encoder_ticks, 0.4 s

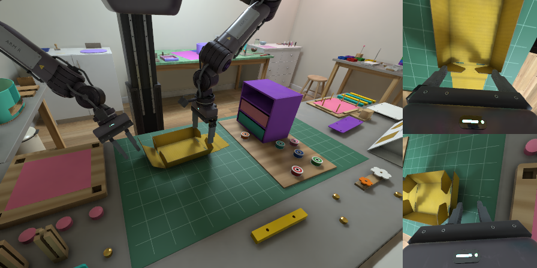R joints -5 57 -55 105 -2 -24 72, 348 -174 49, 47 34 -82, 16 -94 -30, 34. L joints 64 26 -110 91 -58 -23 62, 369 91 64, 0 0 -100, -100 0 0, 107. Torso joints 916. Base. Camera 871 -225 455, -70 44 -56, 50 87 5
1991,2691,1425,3248,2022,1778,2871,34,2781,2344,792,3081,1390,1785,2754,107,916,0,0,2048

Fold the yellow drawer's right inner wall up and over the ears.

1992,2692,1426,3250,2020,1776,2872,34,2774,2344,785,3076,1402,1779,2748,73,915,0,0,2048
